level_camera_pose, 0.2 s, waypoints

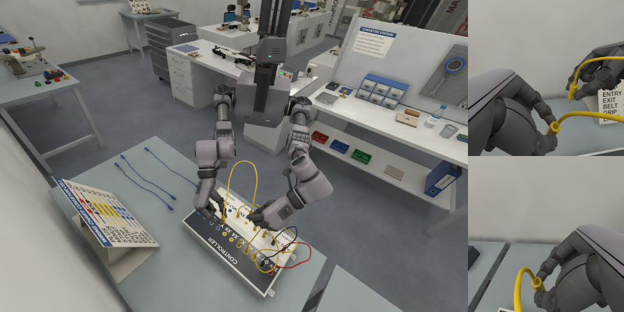R -3 609 352, 61 71 -36, -65 18 -74, 2, tips 13 34 124, 21 57 125, 5 44 67, -12 41 60, -27 38 54. L 101 608 366, -55 78 30, 55 7 83, 1, tips 12 -34 124, 21 -57 126, 5 -44 67, -12 -41 59, -27 -39 54. Base. Camera 936, 4 68 73, 100 -6 0
R499652338561571464435518426002t500500500i500500500m500500500r500500500l500500500 L525652341445578530555507583001t500500500i500500500m500500500r500500500l500500500 B500500500

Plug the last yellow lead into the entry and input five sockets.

R499652339561571464435518426000t502505499i500495498r500501499 L525652342445578530555507583000t501495499i500505498 B499499499
